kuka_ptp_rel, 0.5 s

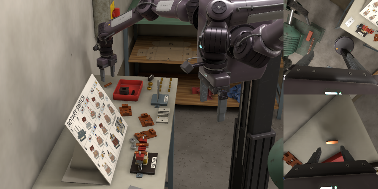R joints 75 64 -126 37 -49 33 -47, 393 -685 63, 0 0 -100, -82 -58 0, 64. L joints 28 139 -10 131 -76 48 121, 287 389 445, 0 0 -100, 0 -100 0, 110. Torso joints 881. Base. Camera 767 1374 1068, -23 -85 -47, -96 27 -2

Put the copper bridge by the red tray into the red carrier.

R: PTP_REL {A1 0.03, A2 0.04, A3 0.00, A4 0.07, A5 -0.03, A6 -0.04, A7 -0.01}
L: PTP_REL {A1 -0.06, A2 -0.01, A3 0.05, A4 -0.01, A5 0.02, A6 0.00, A7 0.05}
SET_base({forward -0.1, left 0.0, turn_left -0.02})
